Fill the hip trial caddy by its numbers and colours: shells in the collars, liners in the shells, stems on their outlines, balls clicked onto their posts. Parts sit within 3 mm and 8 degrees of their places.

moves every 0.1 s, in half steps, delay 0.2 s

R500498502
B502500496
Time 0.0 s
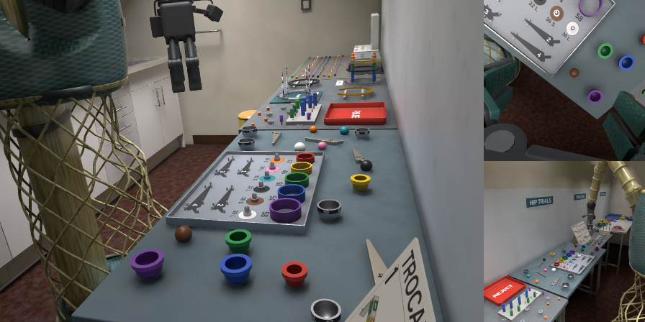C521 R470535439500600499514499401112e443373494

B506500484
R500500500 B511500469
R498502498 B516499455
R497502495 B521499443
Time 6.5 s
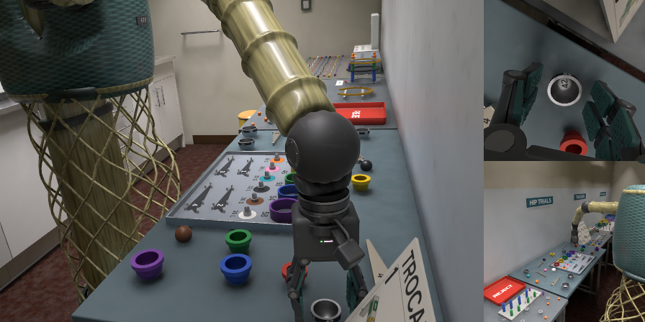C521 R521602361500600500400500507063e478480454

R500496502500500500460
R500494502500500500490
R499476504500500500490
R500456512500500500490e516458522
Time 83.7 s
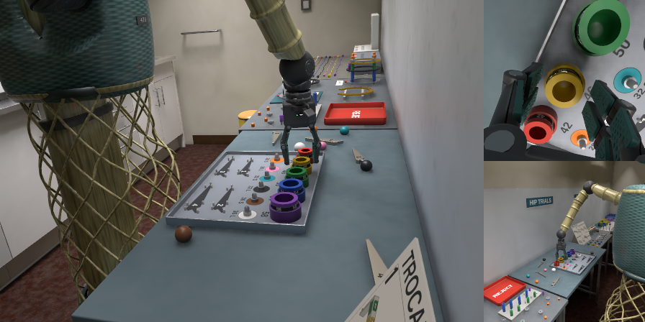C521 R530597496500600500400500507062e475438459

R495470534
R491470567e514466542
R485480599500498500500e528474563
R484490611500494500500e537480579
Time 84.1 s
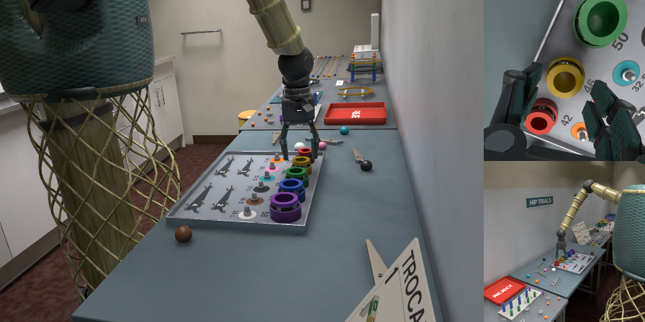C521 R529593500500600500400500507062e477433464

R483496615500492500500e538486585
R484500613500492500500e536490585
R482500613500492500500e534494586
R484498611500492500500e530496585
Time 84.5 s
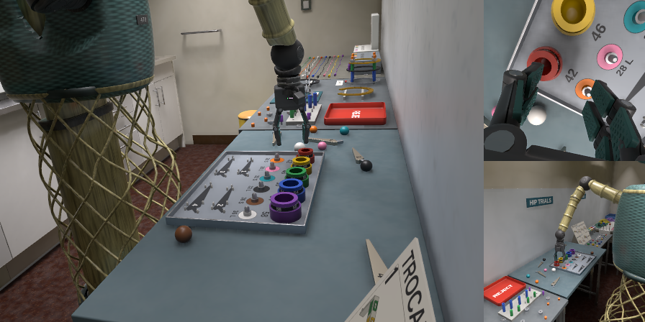C521 R526591521500600500400500504062e483430478

R482500613500492500500e528498587
R482500613500492500500
R484502613502492500500
R485504607502492500500e517510577
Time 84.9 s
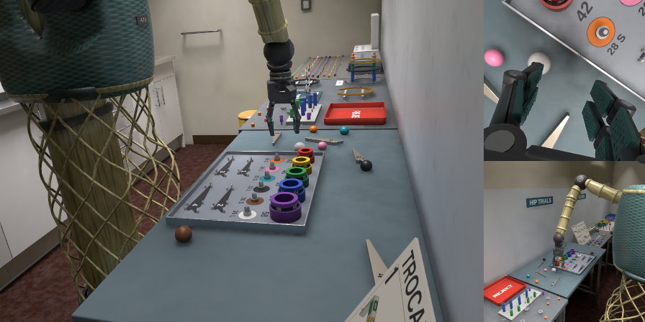C521 R522591546500600499400500498062e490428497

R484506601500492500500e515514568
R487510577e513514558
R492512551502498500500e510512543
R497508526e504508519
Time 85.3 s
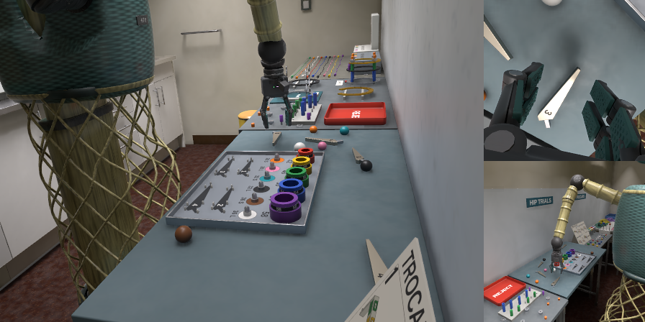C521 R519592569500600499400500492062e494430515

hold
R498500498500500500500
hold
R500500502
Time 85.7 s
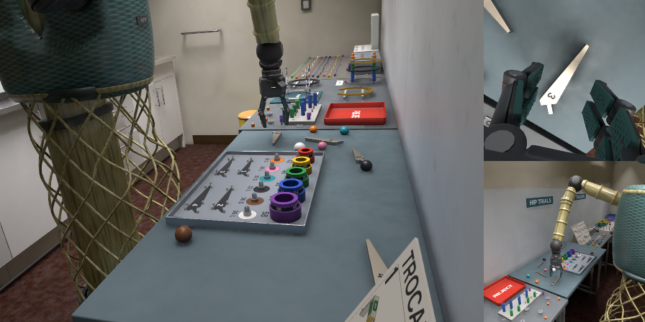C521 R518594576500600500400500491063e495431521

hold
R500508500
R500522502
R499538504
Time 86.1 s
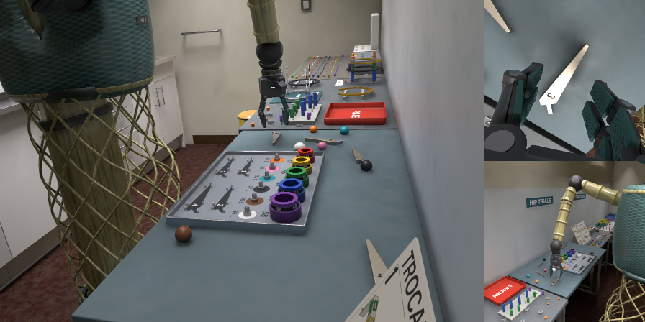C521 R518594576500600500400500491062e495431521

R499548504e513538517
R499546504e512536513
R500534500
R500518498
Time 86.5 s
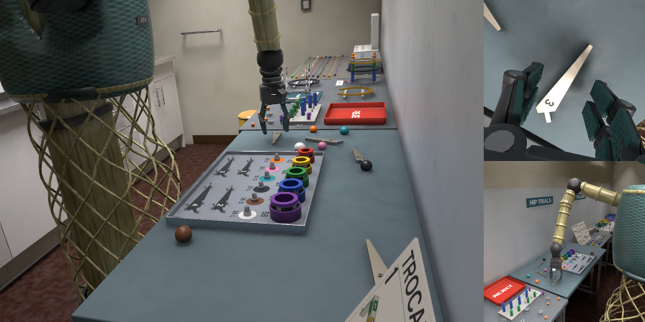C521 R518601577500600500400500491062e498437524

hold
R500500502
hold
hold
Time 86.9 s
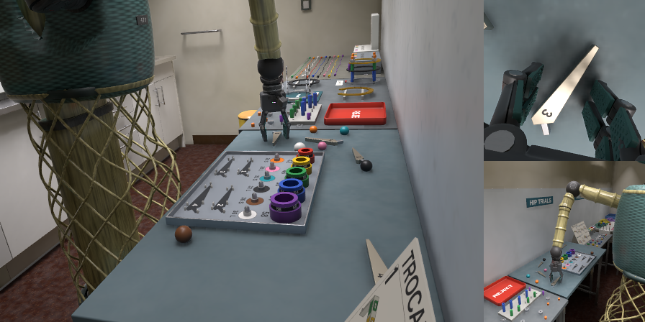C521 R518606577500600500400500491063e499441526

R500500500500498500460
R500500500500498500460
R500500500500500500460
R500500500500500500463
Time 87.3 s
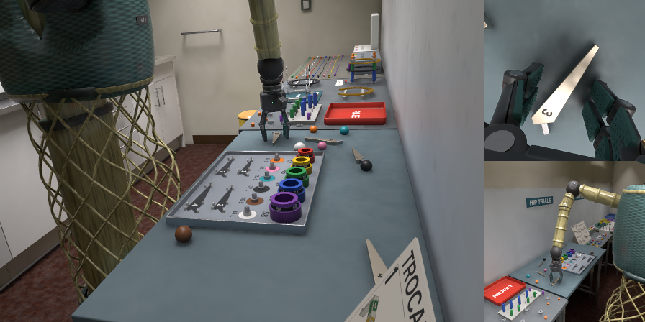C521 R518606577500600500401500490049e499441526

hold
hold
R498488500
R497470495
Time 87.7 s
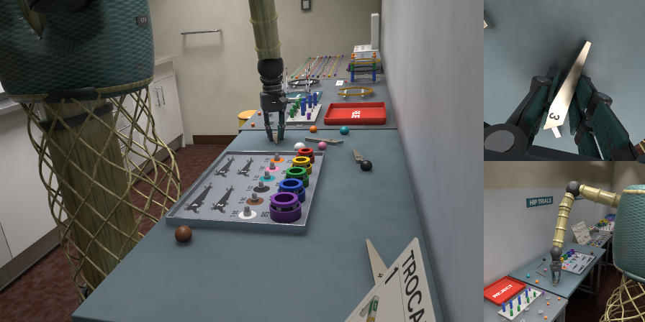C521 R518606577500600500401500490024e499441526

R491460486e489466482
R479464471500496500500e487464473
R473472460500486500500e487468471
R470482455500470500500
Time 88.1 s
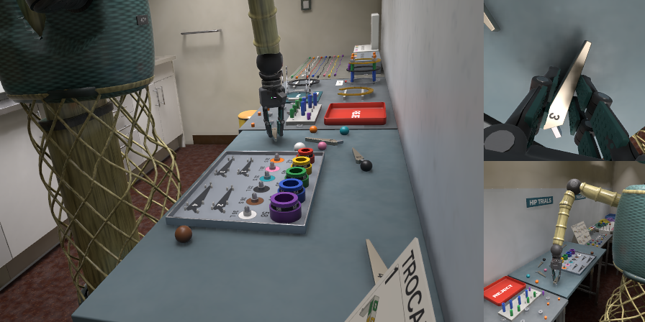C521 R516600575500600500401500490024e496434523

R470488455500452502500
R466494455500436502500e492494456
R469496451500426500500e491494453
R469496451500418500500e490492457
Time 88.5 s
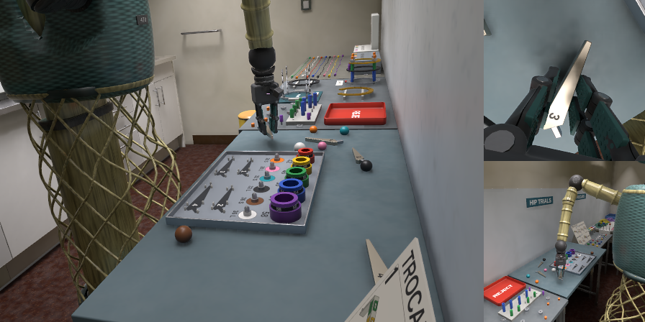C521 R511597567500600500405500469024e495430518

R469498453500416500500e491492466
R468498455500416500500e491490474
R468500455498416502500e493488484
R468500455498416502500
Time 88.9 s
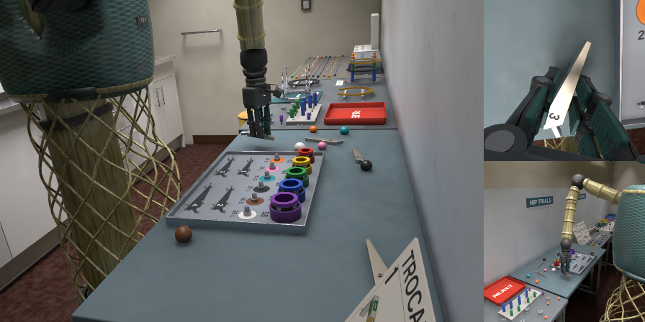C521 R504596556500600500439501421024e493428509

R469500453500416500500
R467498453500414500500
R469498453498414502500
R468500455498416502500
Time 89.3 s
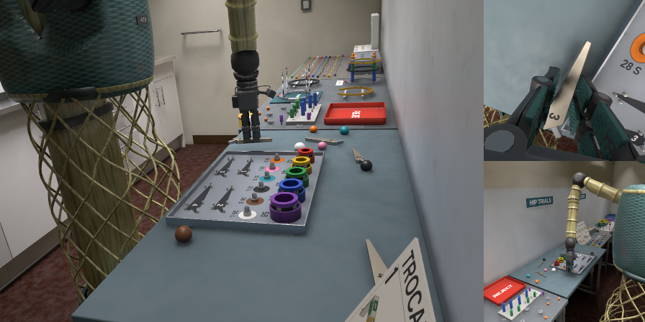C521 R497596546500600500498500400024e491425507

R468500455500416500500e496486511
R469500453500416500500
R469500451498418500500
R469500453498422502500
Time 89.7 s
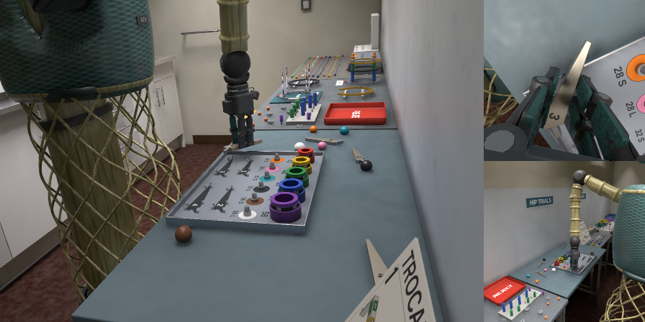C521 R490596536500600500559500419024e490421510

R468502455500432502500e495498483
R468504457500444500500e494504466
R470506457500462500500
R473510460498480500500
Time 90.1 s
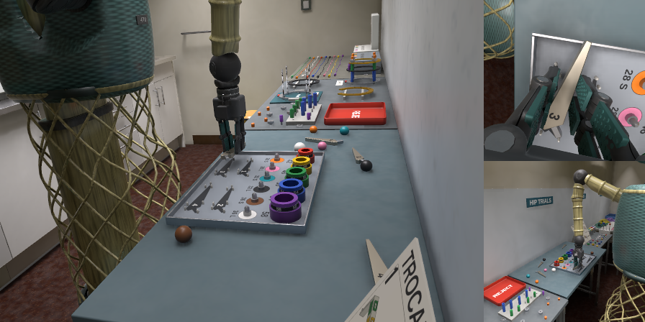C521 R483597526500600500594500465024e489420506

R483510474498492500500
R494504489
hold
R500498502500500500500
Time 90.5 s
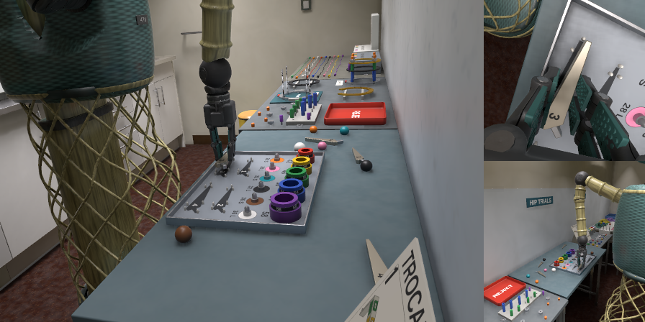C521 R478599518500600500599500483024e488423497

hold
R498506500
R498518502
R499524504
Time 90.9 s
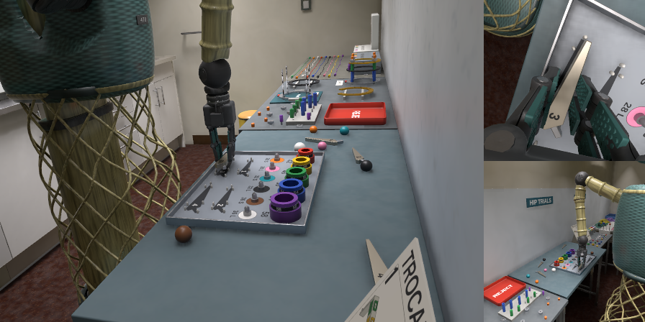C521 R478599517500600500599500484024e488423497

R500522502
R500514500
R498506502
R500502502
